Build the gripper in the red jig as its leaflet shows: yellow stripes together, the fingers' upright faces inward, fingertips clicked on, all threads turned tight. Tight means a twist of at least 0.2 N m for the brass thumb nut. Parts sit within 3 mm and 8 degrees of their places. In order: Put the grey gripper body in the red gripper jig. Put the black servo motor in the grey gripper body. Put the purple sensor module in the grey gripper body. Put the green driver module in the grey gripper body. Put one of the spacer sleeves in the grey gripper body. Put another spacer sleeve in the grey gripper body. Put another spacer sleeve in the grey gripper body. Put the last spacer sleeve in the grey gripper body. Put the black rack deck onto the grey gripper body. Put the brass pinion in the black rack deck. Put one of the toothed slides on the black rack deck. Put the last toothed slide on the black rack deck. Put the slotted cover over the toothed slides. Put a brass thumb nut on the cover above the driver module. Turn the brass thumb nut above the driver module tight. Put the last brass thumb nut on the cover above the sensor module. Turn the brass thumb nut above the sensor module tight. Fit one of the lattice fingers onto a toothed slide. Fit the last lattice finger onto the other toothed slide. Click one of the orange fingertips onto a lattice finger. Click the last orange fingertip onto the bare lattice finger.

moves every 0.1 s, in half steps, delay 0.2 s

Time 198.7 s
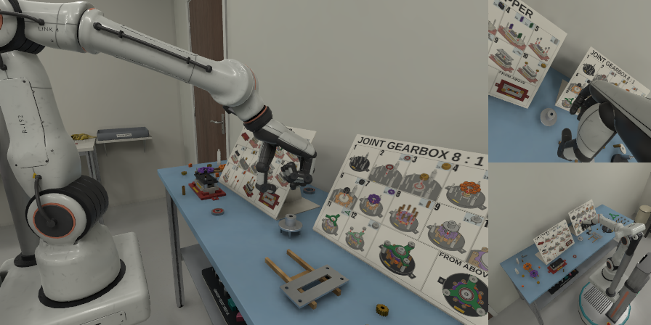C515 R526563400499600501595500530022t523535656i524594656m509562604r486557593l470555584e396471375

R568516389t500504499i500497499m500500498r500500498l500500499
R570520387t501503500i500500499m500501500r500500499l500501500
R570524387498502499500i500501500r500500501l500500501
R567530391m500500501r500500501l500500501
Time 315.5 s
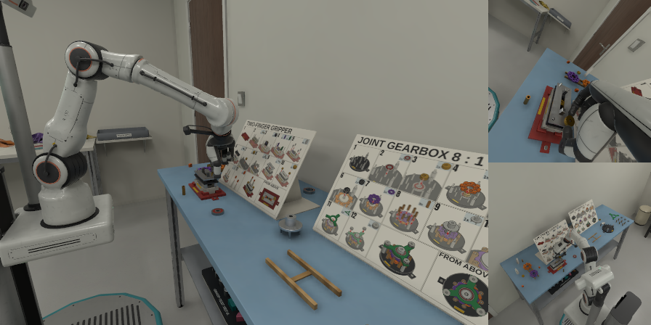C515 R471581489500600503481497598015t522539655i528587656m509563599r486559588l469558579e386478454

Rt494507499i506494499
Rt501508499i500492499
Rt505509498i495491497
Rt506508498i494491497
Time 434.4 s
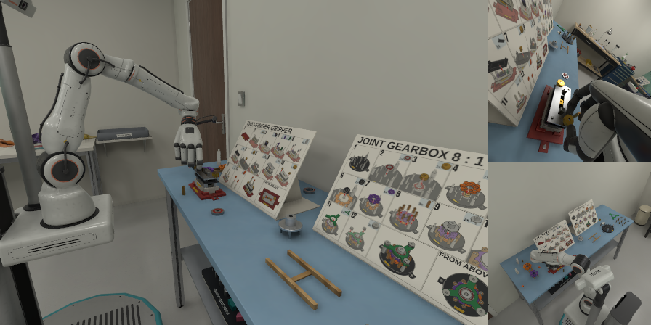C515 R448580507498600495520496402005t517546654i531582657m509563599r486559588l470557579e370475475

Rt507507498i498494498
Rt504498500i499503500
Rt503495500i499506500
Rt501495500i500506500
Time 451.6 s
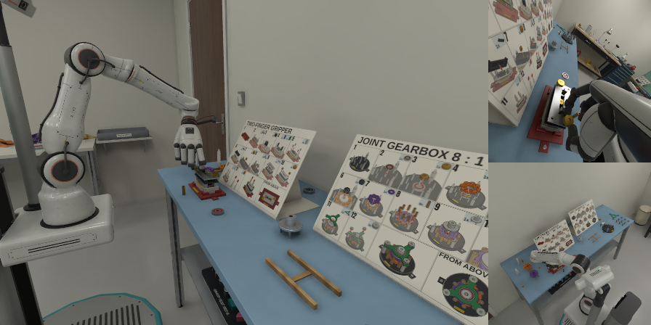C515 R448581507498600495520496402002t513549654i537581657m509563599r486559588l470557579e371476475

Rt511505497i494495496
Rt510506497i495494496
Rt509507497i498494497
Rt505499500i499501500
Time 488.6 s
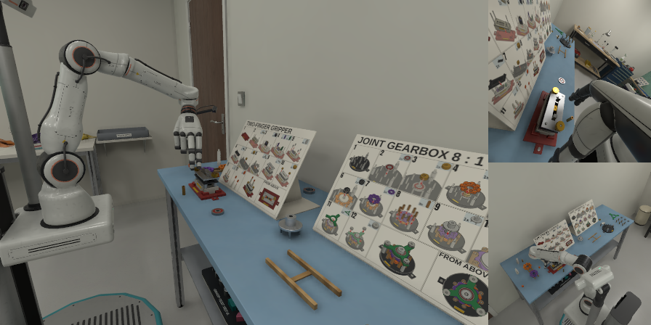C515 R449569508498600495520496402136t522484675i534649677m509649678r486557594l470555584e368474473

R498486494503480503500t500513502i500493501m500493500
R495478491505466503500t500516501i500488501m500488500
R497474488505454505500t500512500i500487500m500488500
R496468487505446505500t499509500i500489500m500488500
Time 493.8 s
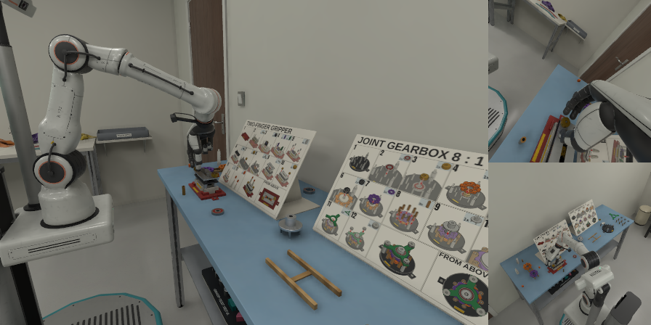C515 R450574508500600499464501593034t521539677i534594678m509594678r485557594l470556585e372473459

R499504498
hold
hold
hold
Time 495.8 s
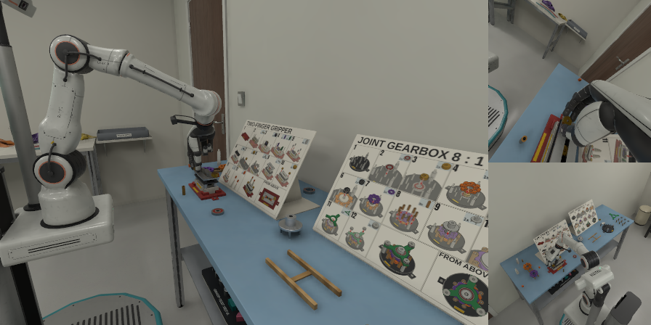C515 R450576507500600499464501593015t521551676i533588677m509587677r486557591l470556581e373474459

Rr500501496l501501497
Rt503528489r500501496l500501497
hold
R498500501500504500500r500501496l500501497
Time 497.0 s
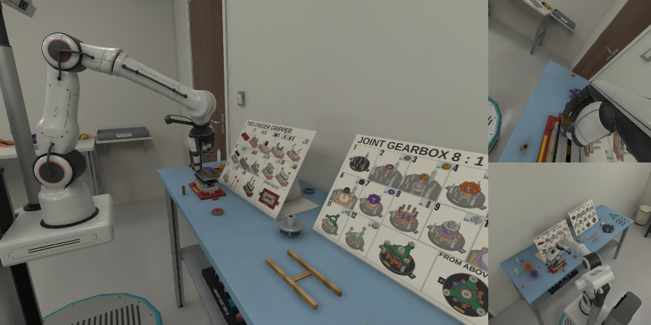C515 R450576507499600499481501598014t519551676i534587677m509586678r485560580l469560573e368472458

R498500501502520499500
R498498501502518499500
R498498501500518500500
R498500501499520498500
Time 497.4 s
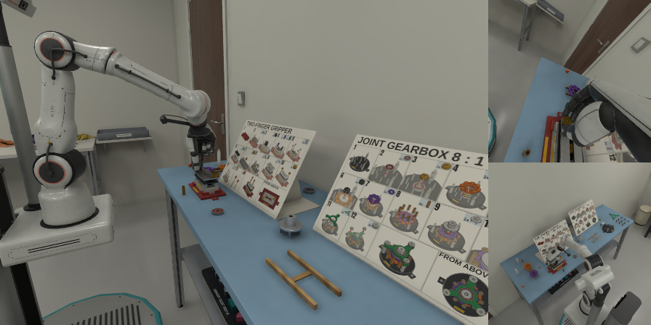C515 R450576507499600499495501600013t519551676i534587677m508585678r486561579l469560572e364472457

R498498501499520498500t509527490i497488496m500488494
R498498501500518500500
R500498500500518500500
R500498500499518498500
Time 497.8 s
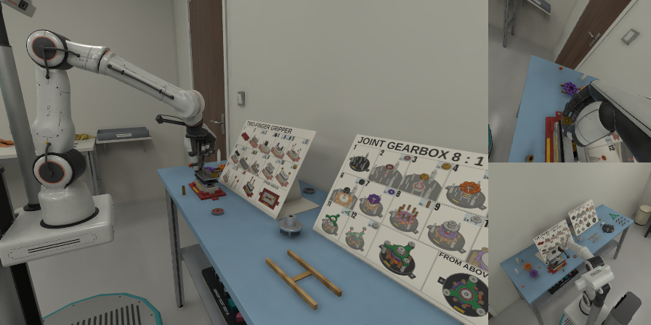C515 R450576507499600499509501600012t518552676i534586677m509585678r486561579l469560572e359471456

R500498500499520498500
R500498500501518498500
R500500500502512499500
R500500500500508500500
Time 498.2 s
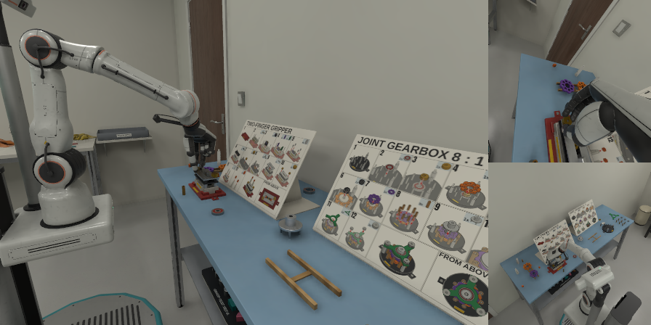C515 R449576507499600499522501597013t520552676i534586677m509586677r486561579l469560572e355471455

R500498500500506500500
R500498500499506498500t509527489
R500498500499508498500
R500498500500510500500
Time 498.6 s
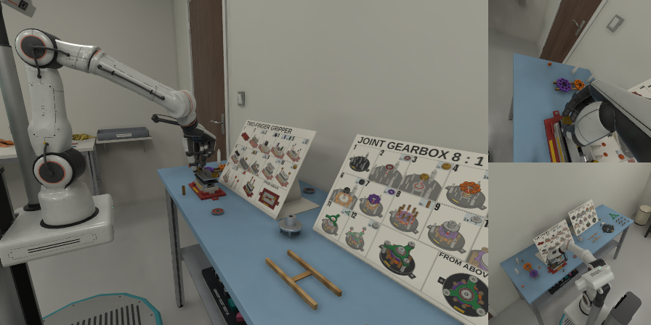C515 R449576507499600500529501596013t520552676i534586677m509586677r486561579l469560572e353470455

R500500500500514500500
R500498500500518500500
R500498500500518500500
R500500500499516498500
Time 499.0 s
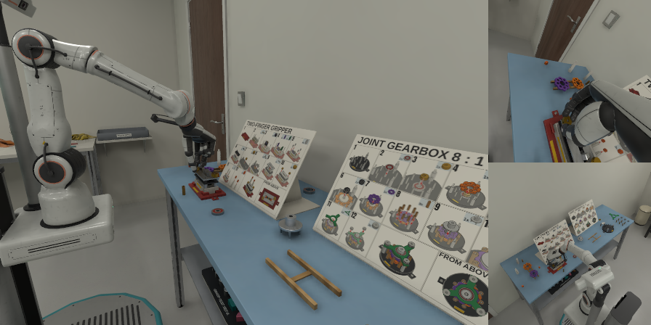C515 R449576507499600499536501593013t521552676i534586677m509586677r486561579l469560572e350470455

hold
hold
Rt506523492i497490497m499489496
Rt503510497i499496499m500496498
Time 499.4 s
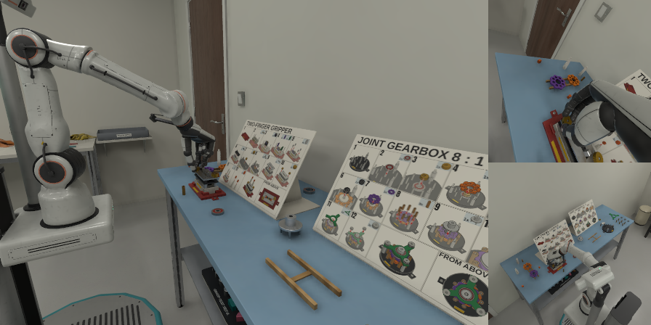C515 R449576507499600499545501589013t522552676i534586677m509586677r486561579l469560572e347470454

Rt500499500i500501500m500501500
Rt500499500
Rt500499500i500502500m500502500
Rt500499500i500502500m500502500
Rt501496500i500504500m500505500r500500501l500500501
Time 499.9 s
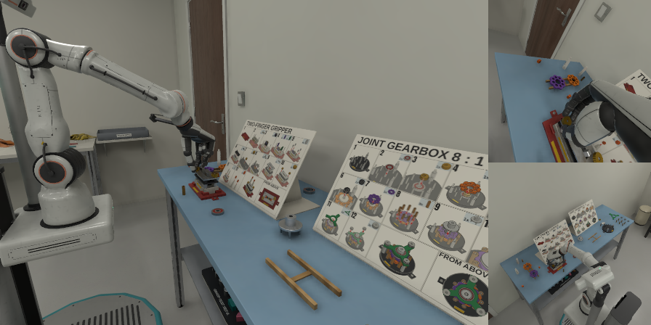C515 R449576507499600499545501589017t521549676i534588677m509587677r486561579l469560572e347470454

Rt501490500i499508500m500506500r500499502l500500504
Rr500497509l501497507
Rt500494500i500502500r500498506l502495506
Ri500498500r500496506l501497506
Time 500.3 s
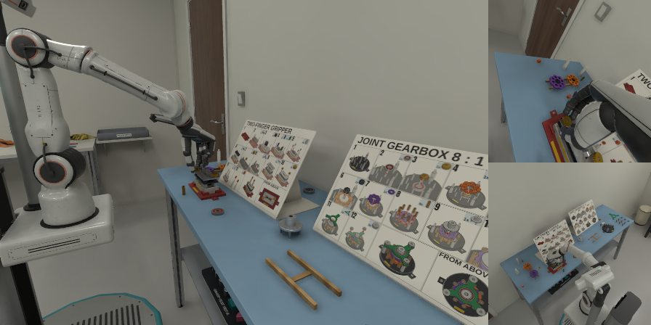C515 R450576507499600499545501589030t522542676i534595678m509593677r486560581l468559575e347470454

Rr500498505l501498504
Rl501500503
Rr500500503l501500502
Rm500501501r500501502l500501502
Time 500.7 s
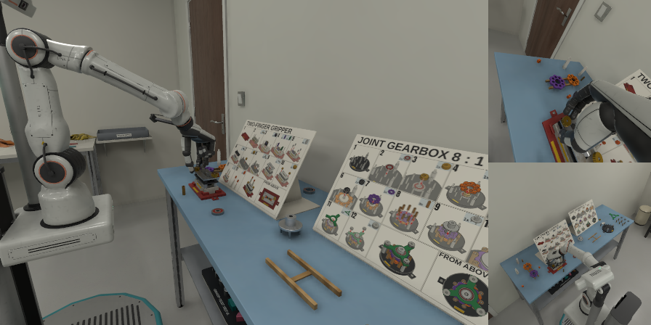C515 R450576507499600499545501589034t522539676i534594678m509594677r486556590l470555583e347470454

Rr500501502
R500498500500496500500
R500500500501488502500
R499500498501478502500
R499500498500470500500
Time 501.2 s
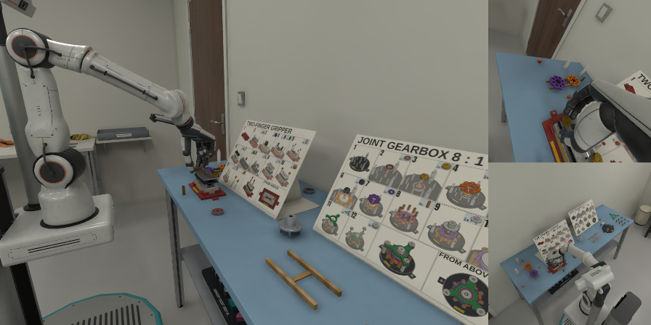C515 R450576508499600499543501590034t522539676i534594678m509594678r486557593l470556585e347470454

R500500500500464500500
R501500502501460502500
R502500499499458502500
R502500499499456502500
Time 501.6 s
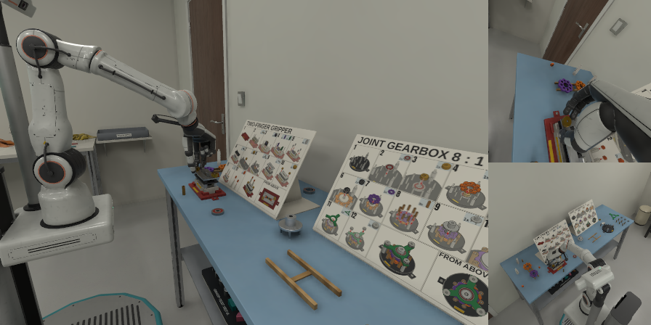C515 R449576508500600499521501598034t522539676i534594678m509594678r486557593l470556585e353470455

R500500500501458502500
R500500500501460502500
R499500498499462502500
R500500500499468502500
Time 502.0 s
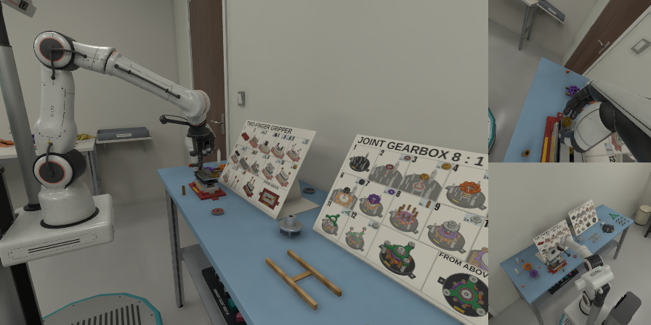C515 R450576508500600499488501599034t522539676i534594678m509594678r486557593l470556585e364472457

R500498500501476502500
R500498500501484502500
hold
R499500498500498500500
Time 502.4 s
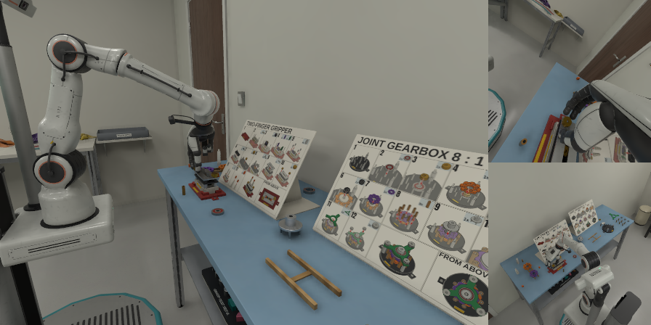C515 R450576508500600499467501594034t522539676i534594678m509595678r486557593l470556585e371473459

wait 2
Rm500498500
Rt499504501i500497501m500494500
hold
Rt500504500i500496500m500494499
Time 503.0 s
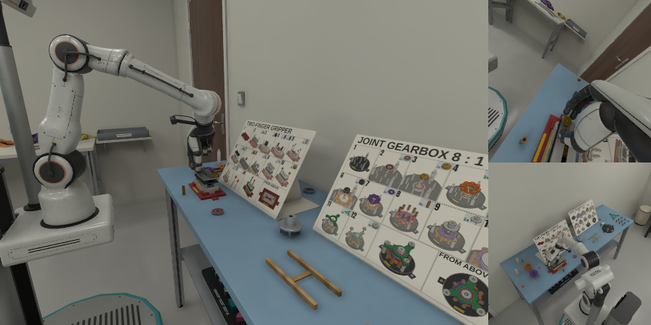C515 R450576508500600499465501594034t522539676i534594678m509594678r486557593l470556585e372474459

Rt500507500i500494500m500494500
Ri500494500m500499500
Rt500506500i500498500
Rt500507499i500500499m500501499
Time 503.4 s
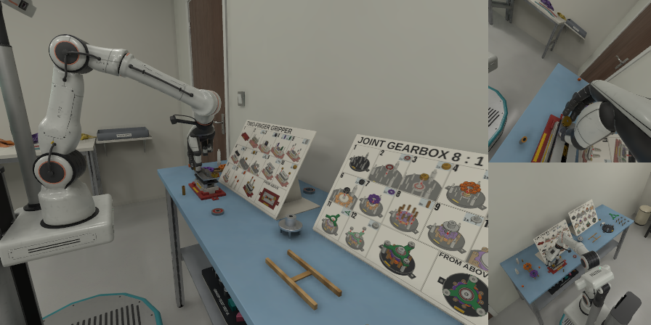C515 R450576508500600498465501594024t522543677i534589678m509588678r486557593l470556585e372474459

Rt500507499
hold
Rt500503499i499497499m500497499
R498500501t501514495i498491498m500492497r500500497l501500497
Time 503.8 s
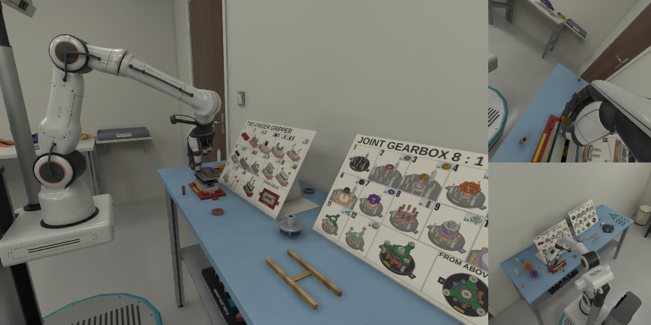C515 R450576507500600498465501594017t522550677i534589678m509589678r486557593l470556585e372474459

Rt502524491i498486496m499487495r500500496l501500496
Rt503529489i498485495m499486494r500500496
Rr500500496l501501496
Rr500500496
Rr500501496l501501497
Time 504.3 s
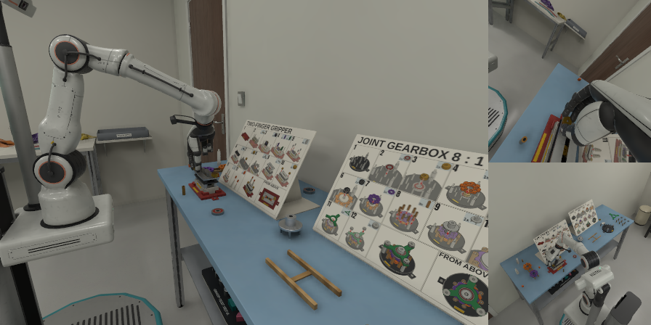C515 R450576507500600498465501594013t522552676i534586678m508585677r486557589l470556581e372474459

Rr500501496l500501497
hold
Rr499501496l500501497
R498498501500506500500
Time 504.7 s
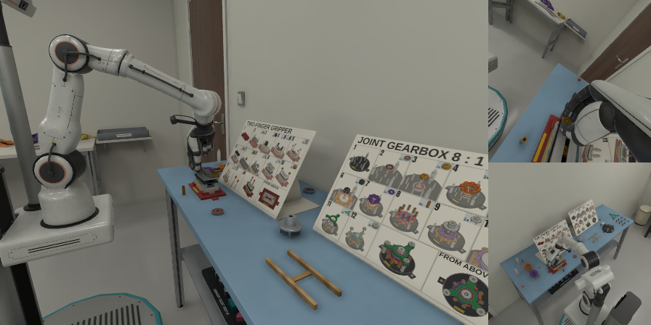C515 R450576507500600498465501594013t522552676i534586677m508585677r486558584l470557577e372474459

R498498501500514500500r499501497l500501497
R498498501500518500500
R498498501500518500500r500502499l500501498
R500498500502518499500
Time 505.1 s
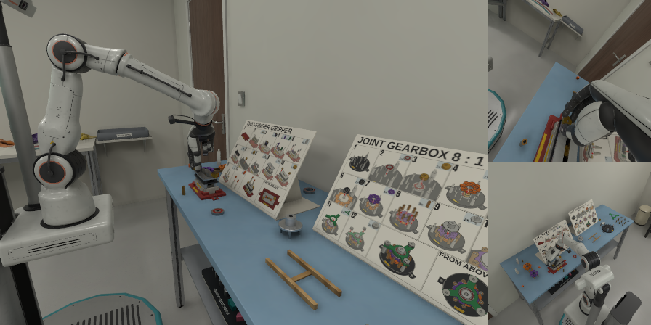C515 R450576507499600498471502596012t521552676i534586677m508585677r486558581l469559574e371473459

R500498500502518499500r500502499
R499500498500520500500
R500500500500520500500
R500498500501520498500t508528490
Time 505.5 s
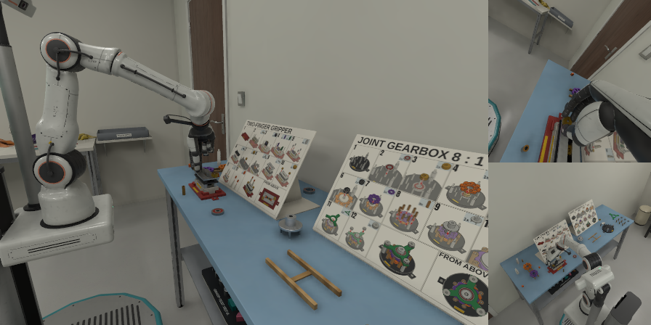C515 R450576507499600498484501599012t518552676i535585677m508586677r486560580l469560572e367472458

R500498500501520498500
R500500500500516500500
R502500499500510500500t511528489m500486494
R502500499500508500500
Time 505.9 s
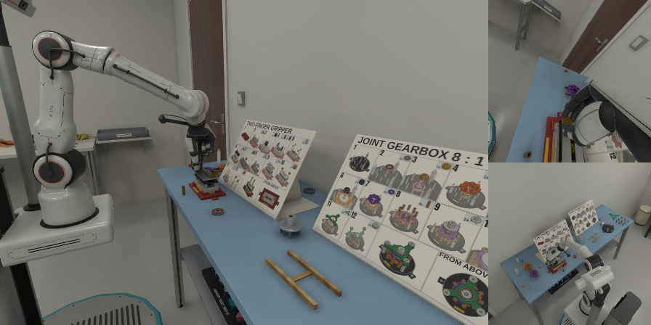C515 R449576507499600499498501600012t517552676i535584677m508587677r486561579l469560572e363471457

R500500500500500500500
R500500500500496500500
Rt512528489i496488496
hold
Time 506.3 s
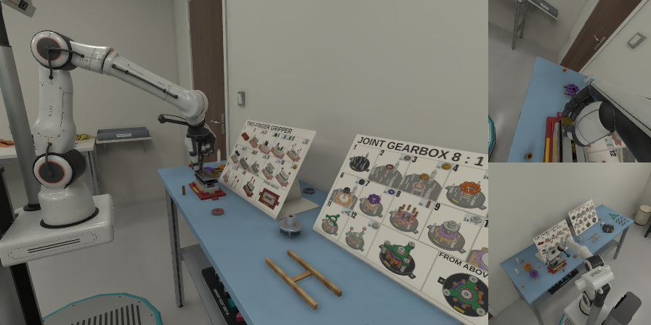C515 R449576507498600498499502600012t517552676i535584677m509587677r486561579l469560572e362471457

hold
Rt513529489
Rt509520493i498491497m499490496
Rt502506498i499497499m500497499
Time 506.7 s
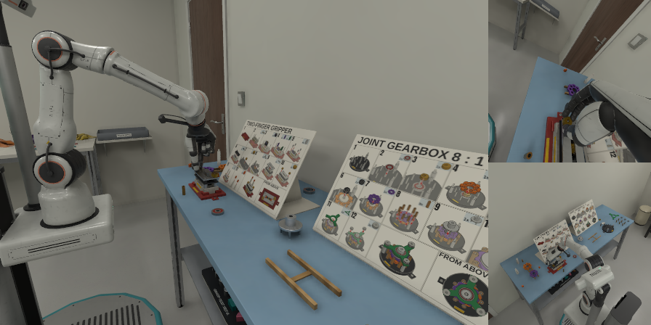C515 R449576507498600498498502600013t518552676i534585677m509587677r486561579l469560572e363471457

Rt500499500i500501500m500501500
Rt500499500i500502500m500502500
Rt500499500i500502500m500502500
Rt500499500i500502500m500503500
Rt501492500i499506500m500506500r500499502l500499502
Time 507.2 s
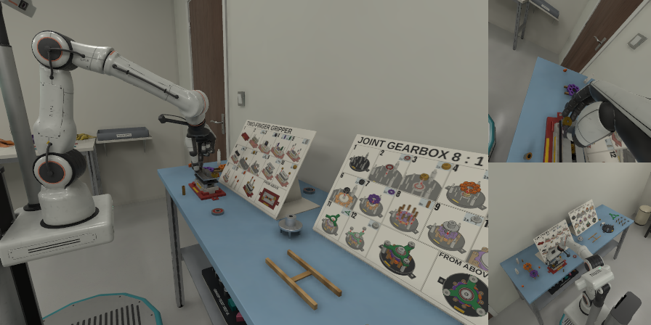C515 R449576508498600498499502600017t517549676i535587678m509588677r486561579l469560572e363471457

Rt503488500i499509500m500507500r500499505l501498505
Rt504490500i499506500m500506500r500498505l502496506
Rt503496500i500501500m500504500r500498509l501498507
Rt501500500m500501500
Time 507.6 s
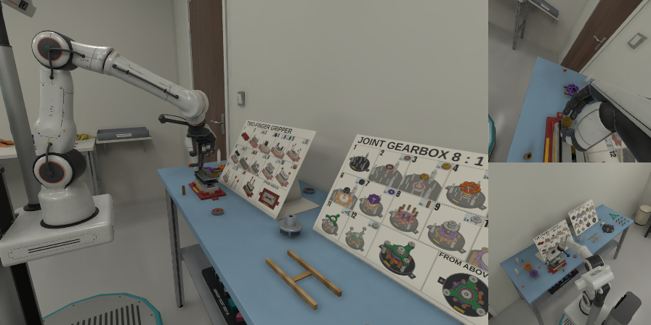C515 R450576508498600498499502600036t520538676i534596678m509596677r486559584l469557577e362471457

Rm500498500r500500505l500500504
Rr500500503
Rr500500503l500500502
Rl501500502
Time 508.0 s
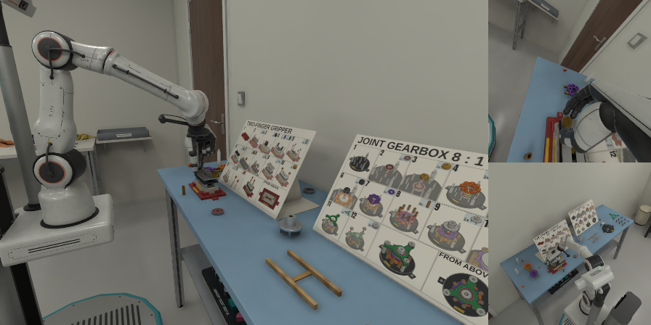C515 R450576508498600498499502600035t521538676i534594678m509596677r486558591l469556582e362471457

R498494499
R498478499
R499462498
R505446495500502500500
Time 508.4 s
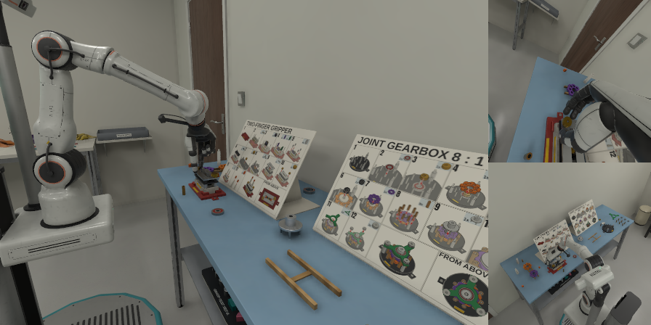C515 R449575508498600498499502600035t521538676i534594678m509595677r486558593l470556584e362471457

R513440486500504500500
R525448472500506500500
R537466456500508500500
R554484441502512499500
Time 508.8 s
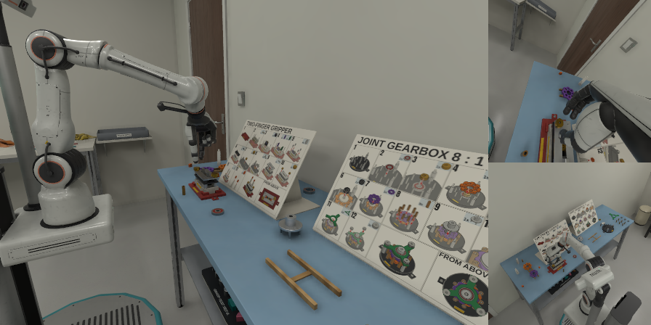C515 R452563505499600499502501600035t521538676i534594678m509595677r486558593l470556584e359471456

R560506435500514500500
R558528440499512498500
R548540451497512497500
R535536463498510499500
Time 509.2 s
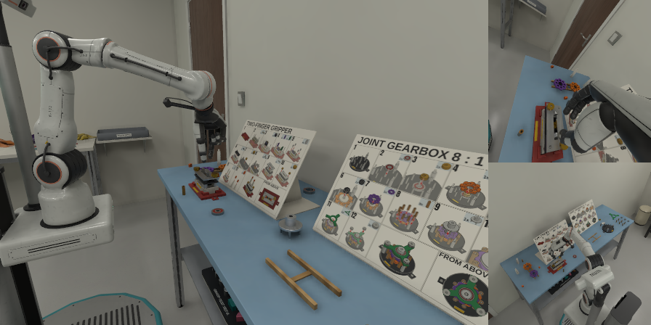C515 R465563492499600500511500599035t521538676i534594678m509595677r486558593l470556584e367472455

R523526477499506498500
R509514489
hold
hold
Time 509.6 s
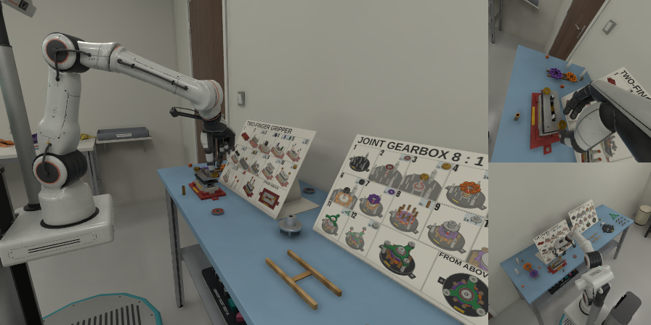C515 R470569487499600500516500599035t521538676i534594678m509595677r486558593l470556584e372473454

hold
hold
hold
hold
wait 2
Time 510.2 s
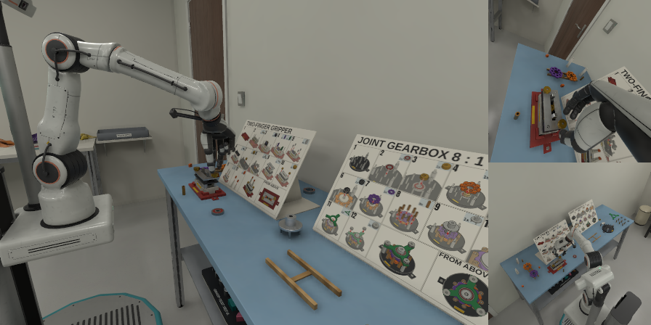C515 R470569487500600499516501599035t521538676i534594678m509595677r486558593l470556584e372473454

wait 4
R498500501
R498502501
R500506500
R499508498
R498510499
R498510499
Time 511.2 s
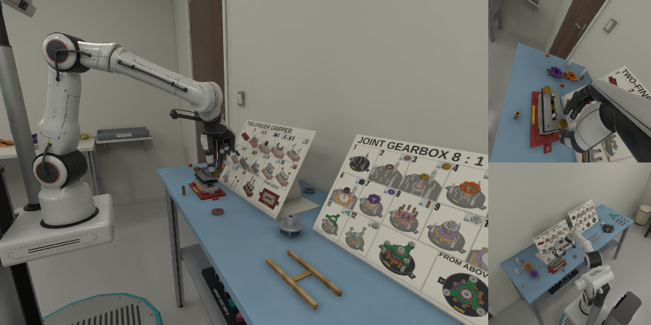C515 R470571487500600499516501599035t521538676i534594678m509595677r486558593l470556584e372473454

R500510500
R500508500
R498510499498500501500
R498510499
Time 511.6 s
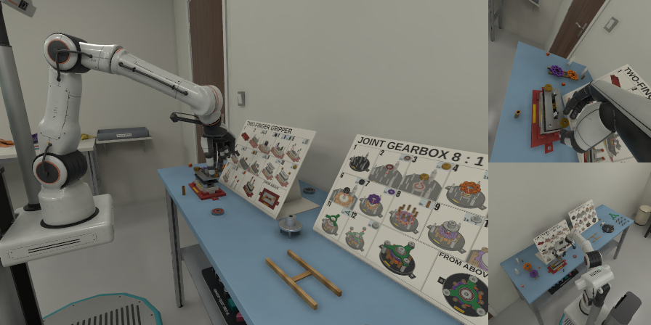C515 R470573487500600499516501599035t521538676i534594678m509595677r486558593l470556584e373473454

R498508501
R500508500
R499506498
R498504499
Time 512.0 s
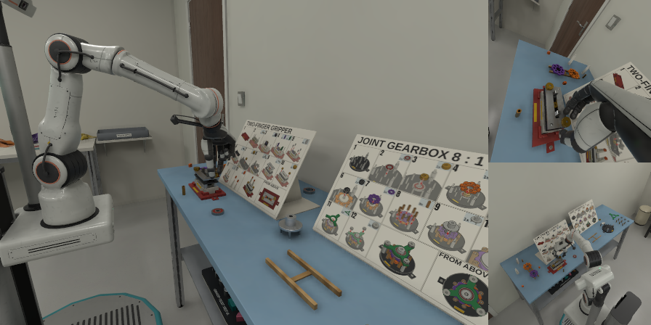C515 R470575487499600498516502599035t521538676i534594678m509595677r486558593l470556584e373474454

hold
Rm500499501
Ri500500501
hold
Rt500503501i500497501m500496500
Rt500504501i500494500m500494500
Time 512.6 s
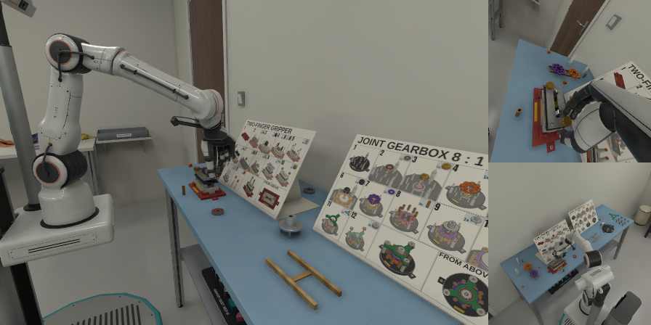C515 R470576487500600498516502599034t521538676i534594678m509594678r486558593l470556584e374474454

Rt500505500i500493500m500494500
Rt500506500i500493500m500494500
Rt500506500i500493500m500499500
Rt500505500i500498499m500500499
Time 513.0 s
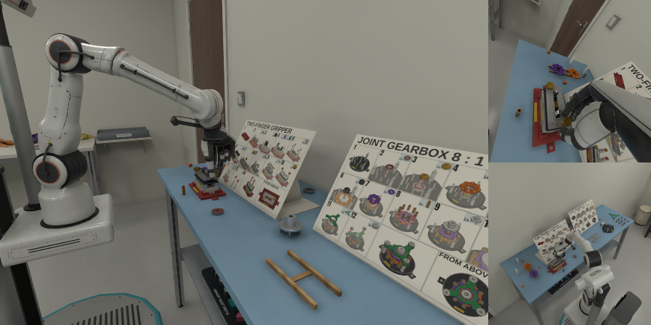C515 R470576487500600499516501599024t521543677i534588679m509589678r486558593l470556584e374474454

Rt500506500
Rt500504499i499494499m500496499
R499500498t501514495i498487497m500490497r500500497l500500498
Rt503524491i497482495m499485495r500500496l500500496
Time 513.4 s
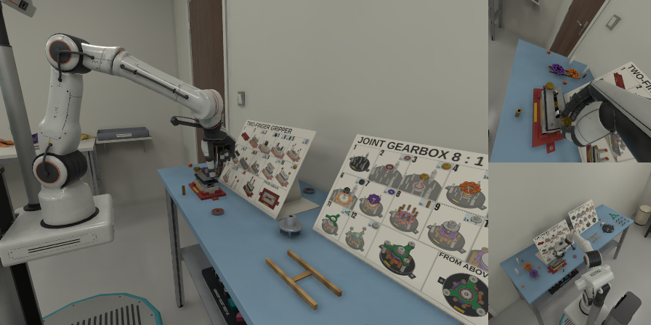C515 R470576487500600499516501599018t521548677i534587679m509588678r486558593l470556584e374474454

Rt503529488i496481493m499485493r500500496l501500496
Rt503530489m499486494r500500496l501501496
Rr500500496l501501497
Rr500501496l501501497
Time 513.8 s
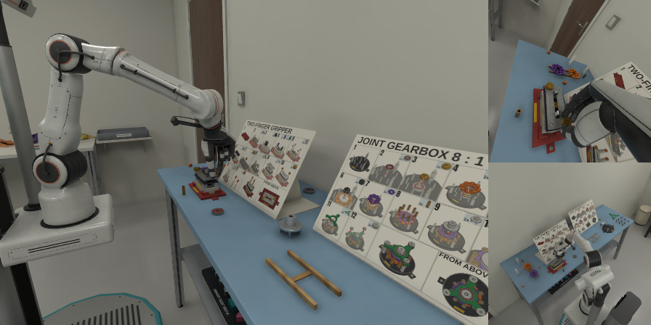C515 R470576487499600499516501599014t522549676i534584679m508585678r486557589l470556580e374474454

Rr500501496l500501497
R499500496499504498500
R499500496500510500500r499501496l500501497
R499500498500516500500
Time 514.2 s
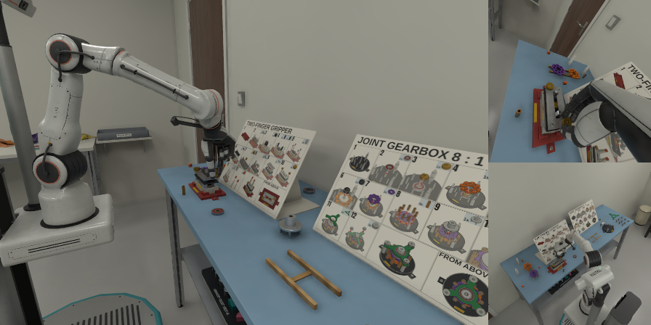C515 R470576487499600499516501599014t521549676i534584679m508585678r486558584l470558576e374474454

R499500498498518499500t503529489r499501497l500501498
R499500498498518499500
R499500498499518498500i497483494r500502498l500501499
R501500496499518498500
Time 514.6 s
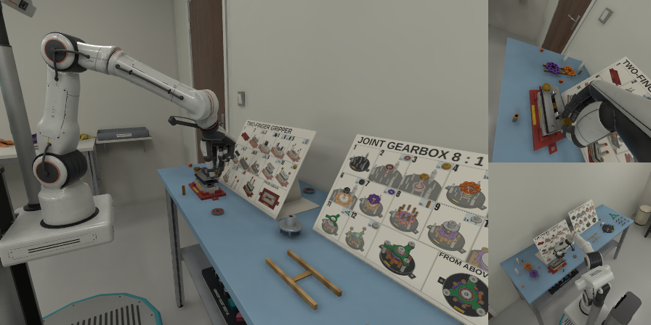C515 R470576487499600499528501596014t520549676i534583678m508585678r486559581l469559573e371473454

R501500498499520498500
R501500498498518501500
R499500498498518499500
R501500498499518498500t507528490m500486494
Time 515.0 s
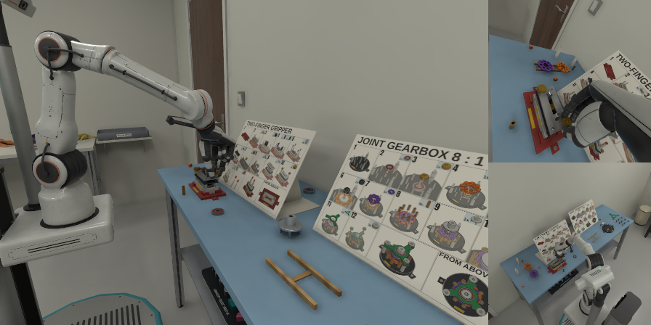C515 R470576487499600500541501591012t518550676i535582678m508585678r486560580l469560572e367472454

R501500498499520498500
R501500498498520499500
R501500498498518499500t509528490
R501500498499518498500
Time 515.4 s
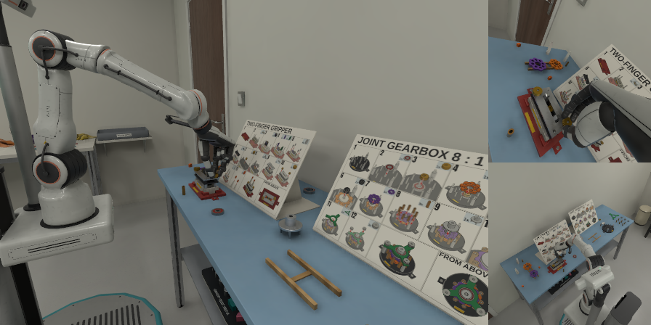C515 R470576487499600499555501584011t517550676i535581678m508585678r486560580l469560572e361471455

R503500495499520498500t511528490i496486495
R503500495500520500500
R503498497498520499500
R503498497498518499500
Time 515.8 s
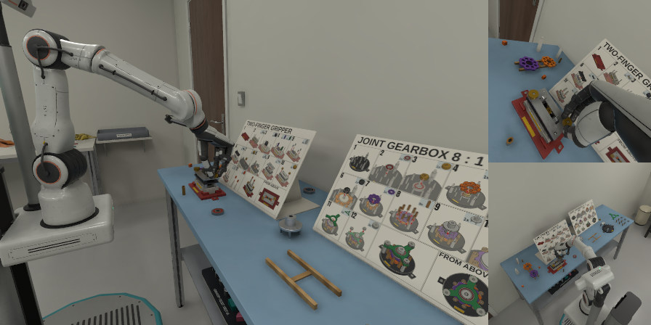C515 R470576487499600500564501577011t516550676i535580678m508586678r486560580l469560572e358471455

R503500495499514498500t513528490m500484493
R503500495499510498500
R499500498500498500500
Rt514529490
